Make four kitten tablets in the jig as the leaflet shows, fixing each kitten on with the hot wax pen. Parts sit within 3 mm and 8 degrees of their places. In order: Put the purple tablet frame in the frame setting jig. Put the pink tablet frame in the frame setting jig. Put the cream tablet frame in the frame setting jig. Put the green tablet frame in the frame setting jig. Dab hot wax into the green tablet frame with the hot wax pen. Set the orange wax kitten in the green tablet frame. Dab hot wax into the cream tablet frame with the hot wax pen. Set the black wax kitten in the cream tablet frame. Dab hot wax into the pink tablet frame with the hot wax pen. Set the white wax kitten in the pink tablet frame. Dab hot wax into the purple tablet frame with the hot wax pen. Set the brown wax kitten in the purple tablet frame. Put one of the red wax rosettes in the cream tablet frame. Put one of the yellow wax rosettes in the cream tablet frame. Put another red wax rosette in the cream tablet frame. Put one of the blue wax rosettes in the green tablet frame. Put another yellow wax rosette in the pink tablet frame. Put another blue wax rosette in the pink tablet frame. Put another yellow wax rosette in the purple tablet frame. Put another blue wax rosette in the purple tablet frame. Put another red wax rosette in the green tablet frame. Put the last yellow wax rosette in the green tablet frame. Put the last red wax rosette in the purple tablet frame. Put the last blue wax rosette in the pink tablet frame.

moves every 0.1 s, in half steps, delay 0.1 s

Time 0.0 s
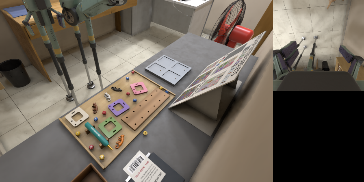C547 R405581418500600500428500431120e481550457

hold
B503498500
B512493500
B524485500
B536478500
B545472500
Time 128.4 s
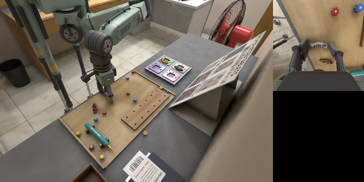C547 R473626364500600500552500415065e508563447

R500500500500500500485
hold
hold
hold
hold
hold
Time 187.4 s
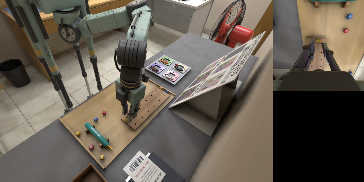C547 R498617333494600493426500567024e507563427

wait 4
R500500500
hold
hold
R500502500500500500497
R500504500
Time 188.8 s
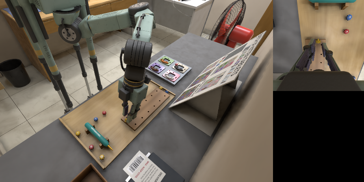C547 R498620333490599488426500567021e509567430

R500514500
R500510500
hold
R500502500
R500500500500500500490
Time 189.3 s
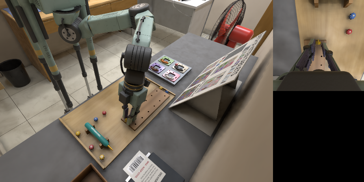C547 R498623333490599488426500567021e509568430

hold
R500500500
hold
hold
R500500500500500500494
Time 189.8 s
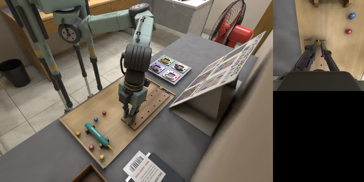C547 R498623333490599488426500567015e509568430

R500500500500500500504
hold
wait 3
R500498500
R500496500
R500494500
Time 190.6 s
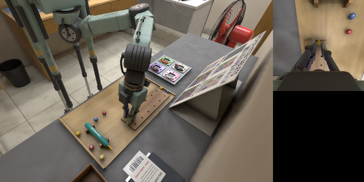C547 R498623333490599488426500567015e509568430

R500492500
R500490500505500496500
R502490499509500491500
R503494496517500485500
R503496496525500479500e475462448
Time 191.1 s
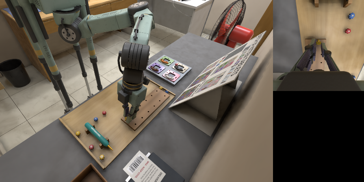C547 R498620333494600493426500567015e508565428

R505496497529500473500
R505496497529500473500
R505498497531500472500
R505498497531500472500e462478429
R505500497526500475500
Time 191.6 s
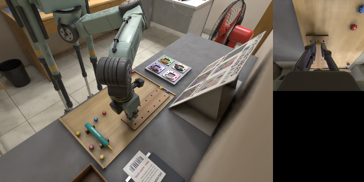C547 R500620332517597520426500567015e500558412

R503502496521500479500
R502508499514500487500
R502510499506502495500
R500510500
R500506500500500500500
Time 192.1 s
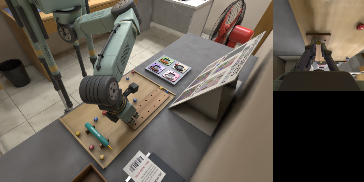C547 R501621332529590532426500567015e495556401

R500504500
hold
hold
R500500500500500500510
R500500500500500500507
hold
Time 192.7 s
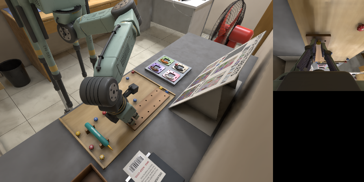C547 R501622332529590532426500567016e495557401

hold
hold
R499496498
R496492497
R496486497
R498482496
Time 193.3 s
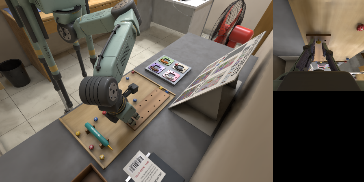C547 R500621331529590532426500567022e495557401

R499480498
R500482500497500504503
R501486502491500509503e505488520
R503492501485500514500
R503496501476500520500
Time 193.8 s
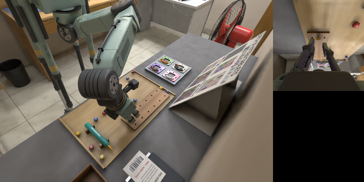C547 R500617331527592530426500567025e495555403

R504500503471500527500
R504502505469500528500
R503502505469500528500e536524571
R502502504469500528500
R504502503468500531500
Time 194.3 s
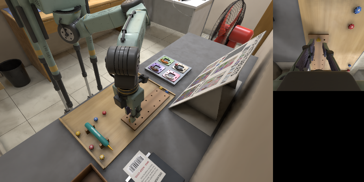C547 R501616332506600506426500567025e503558419

R504504505469500528500e528544569
R504504505473500526500
R501500502478500519500
R501500502486500513500
R500502500494500507500
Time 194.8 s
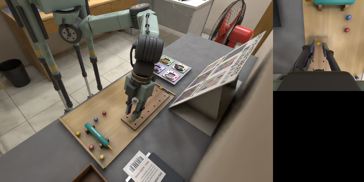C547 R502617333482596480426500567025e510569435

hold
hold
hold
hold
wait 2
R500500500500492500497
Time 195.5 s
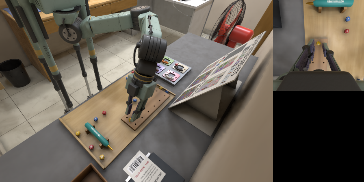C547 R502617333479595477426500567025e510571436

R498502501500482500500
R498504501500470500500e497482517
R498504501500460500500
R499506503500462500500
R499510503500470500500
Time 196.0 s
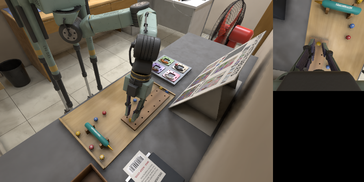C547 R501618333485595473412500547022e510568439

R498514501500482500500
R498518501
R500518500
R500514500
R500508500e499498503
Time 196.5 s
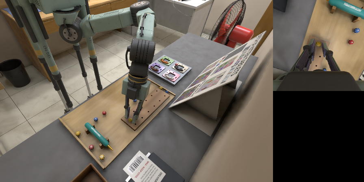C547 R501622333488595472407500537022e510568441

R500504500
hold
R500500500500500500489
R500500500
hold
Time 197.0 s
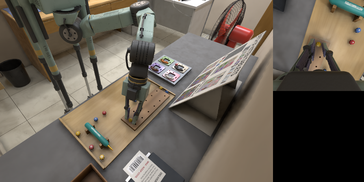C547 R501623333488595472407500537021e510568441

hold
hold
hold
R500500500500500500495
R500500500500500500504
hold
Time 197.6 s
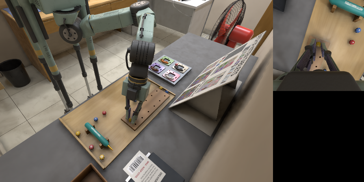C547 R501623333488595472407500537014e510568441

hold
R500498500
R500496500
R500492500
R501488502500498500500
R506486508501494502500
R513486518503488505500
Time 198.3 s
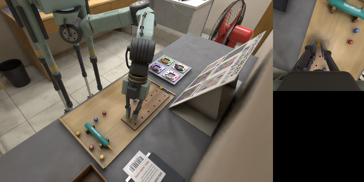C547 R501621333489595472407500536014e510568441

R527486538505476511500
R541484558508462516500e495486551
R553482574509452520500e492482562
R560482584512446521500e489484565
R563484590515442522500e486488564
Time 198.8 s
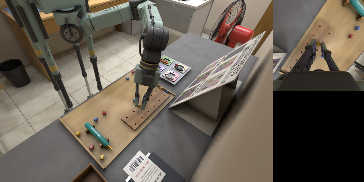C547 R511616347485595473401486505014e509565451

R559486587515444522500e485486556
R562488588517442523500e484484550
R562490588517444523500e485486543
R562492588518444520500e490504540
R563494590518442520500e493512537
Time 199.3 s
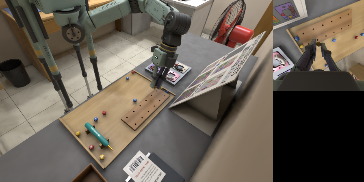C547 R528613371479595477418470452014e505561467

R562498588518442520500
R562502588520442519500
R562504588522444518500e492492515
R562506588522444518500e492490511
R562508588523444516500e495492504
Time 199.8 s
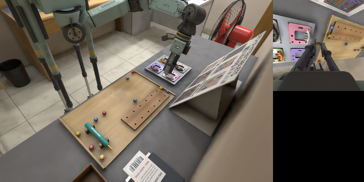C547 R544613395472594481460471413014e502562475

R563510590523442516500e498496501
R563510590523442516500e504500494
R562512588525444515500e508506485
R558514581524448513500e512510479
R550514567521456512500e514514473
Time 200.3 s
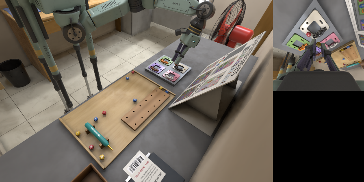C547 R561615419467593485515489402014e503562474

R534512548515468508500
R520510528511482504500
R509506514
R504502503502498499500
hold
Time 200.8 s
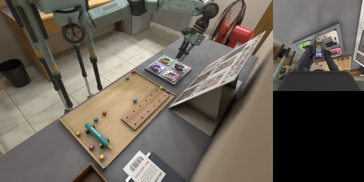C547 R567618428465593487535500406014e505565470

hold
hold
R500500500
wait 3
R500504500
R500506500
R500510500500498500500
R500512500
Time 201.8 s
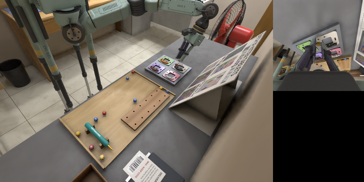C547 R567618428465593487535500406014e505566470

R500514500500498500500
R500514500
R501512502
R501508502
R500508500
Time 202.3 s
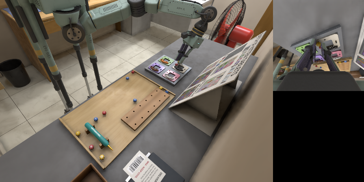C547 R567621428465593486537500407014e505567471

R500510500
hold
hold
R500506500
R500502500
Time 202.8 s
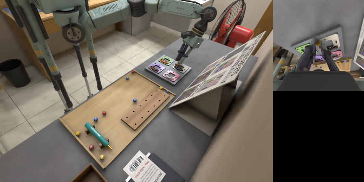C547 R567621428465593486537500407014e505567471

R500496500
R500490500
R500484500
R500482500
R502486499
R502492499
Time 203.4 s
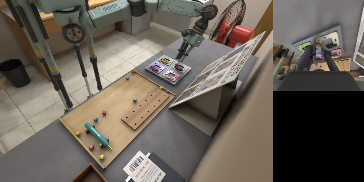C547 R567619428465593486537500407014e505566471

R500496500
hold
hold
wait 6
R500504500499500503500
R501506502498500505500
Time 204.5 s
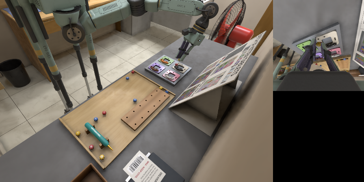C547 R568618428465593486537500407014e505566470

R503512501495500509500
R503514501496500511500
R502516499497500508500
R502514499e503502492
R500512500503500496500e494492507
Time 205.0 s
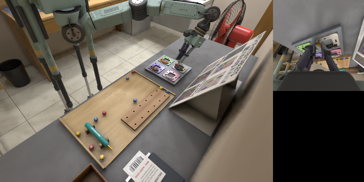C547 R568620428459590484537500407014e507570467

R497510499505500491500
R497510499504500489500
R498510501503500492500
hold
R500510500
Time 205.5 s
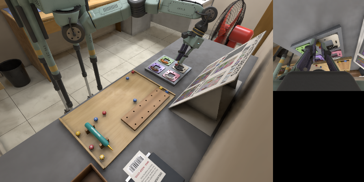C547 R568622428465592486536499407014e505567470

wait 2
R500508500
R500504500
R500498500
R500492500
R500486500
R501482502
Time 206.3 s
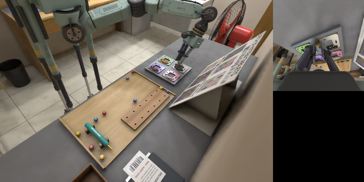C547 R567621428465593486537500407014e505567471

R503486501498500505500
R503490501496500511500
R502496499496500511500
R500500500497500508500
hold
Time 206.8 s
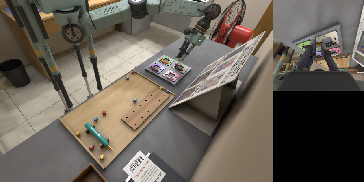C547 R568618428460590484537500407014e507568467

hold
hold
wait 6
R503502501
R503504501500498500500
R500510500
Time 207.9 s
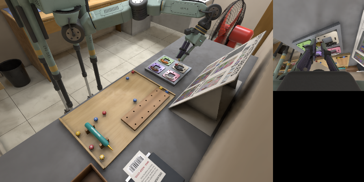C547 R568618428458589483537500407014e508569465

R500514500500498500500
R500514500
R500514500501498497500
R500512500504498494500
R497508499505500491500
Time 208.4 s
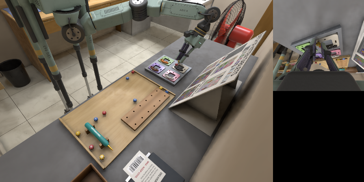C547 R568621428459590483538500408014e507570467

R497508499504500489500e489482523
R497508499503500492500e489484519
Re494492507
hold
hold
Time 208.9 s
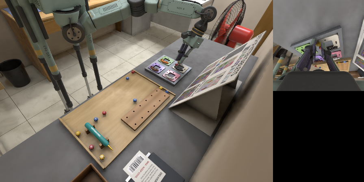C547 R568622428466593485539500408014e505567471

hold
R502506499
R502502499
R502496499
R500490500
R500484500
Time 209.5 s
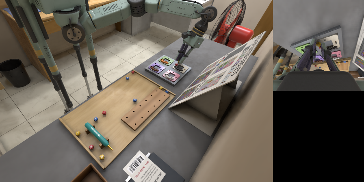C547 R568621428465593486539500408014e505567471

R500484500498500501500
R502486499498500505500
R503490501496500511500
R502496499496500511500
R500500500495500509500
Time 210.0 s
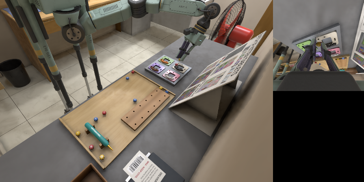C547 R568617428461591484539500408014e506567468

hold
hold
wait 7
R500502500
R500504500
R500510500
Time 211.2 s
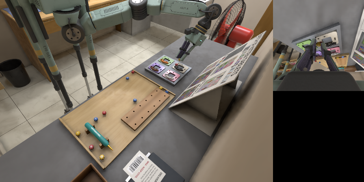C547 R568618428459589482539500408014e507569466

R500512500
R500512500
R500512500
R500512500
R500510500
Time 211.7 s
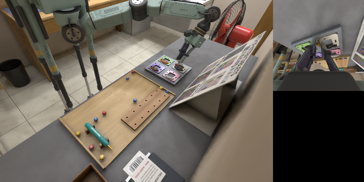C547 R568620428459589482539500408014e507570466

R500508500
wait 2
R500502500
R500500500
R500494500
R500488500
R500484500503502501500
